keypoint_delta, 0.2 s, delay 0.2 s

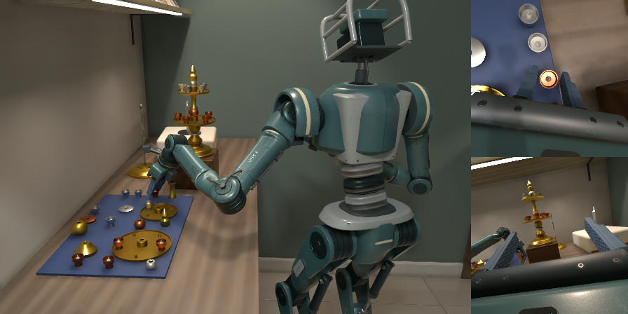R 227 365 1467, -91 -38 17, 18 -1 98, 110. L -285 540 1281, -45 87 23, 45 0 89, 38. Base. Camera 577, 0 31 95, 100 0 0

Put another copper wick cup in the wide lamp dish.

L500501500493500485507500514 B500500500
